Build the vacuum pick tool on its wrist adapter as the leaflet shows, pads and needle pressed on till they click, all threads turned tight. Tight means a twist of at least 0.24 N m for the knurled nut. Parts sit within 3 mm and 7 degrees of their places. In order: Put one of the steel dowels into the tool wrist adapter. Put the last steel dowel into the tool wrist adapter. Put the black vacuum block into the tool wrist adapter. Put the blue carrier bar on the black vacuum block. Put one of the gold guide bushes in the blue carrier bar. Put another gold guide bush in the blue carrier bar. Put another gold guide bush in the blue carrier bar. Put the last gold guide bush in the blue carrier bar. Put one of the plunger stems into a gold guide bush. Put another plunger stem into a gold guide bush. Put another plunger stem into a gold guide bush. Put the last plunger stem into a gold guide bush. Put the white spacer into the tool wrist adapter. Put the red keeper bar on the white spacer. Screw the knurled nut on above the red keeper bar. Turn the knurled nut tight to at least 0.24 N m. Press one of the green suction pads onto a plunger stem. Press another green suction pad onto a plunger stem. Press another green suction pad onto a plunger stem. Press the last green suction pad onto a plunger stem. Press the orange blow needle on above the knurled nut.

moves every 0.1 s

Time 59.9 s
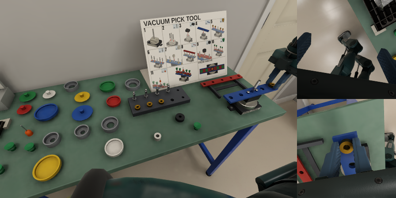C545 R621593360500600499532499405021e621539285 L367562244500600500546500589110e376536175 E482545

hold
R500500500500500500513
hold
hold
hold
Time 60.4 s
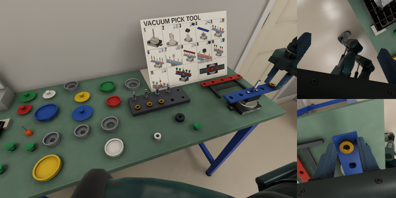C545 R621593360500600499532499405034e621539285 L367562244500600500546500589110e376536175 E482545

R500496500
R500490500
R497480499
R493469499
R481465498
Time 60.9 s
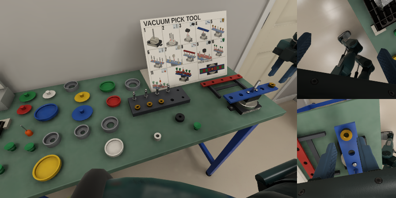C545 R619583360500600500532500405034e621538285 L367562244500600500546500589110e376536175 E482545

R464470497
R453480496
R448492495
R446500495
R446506495
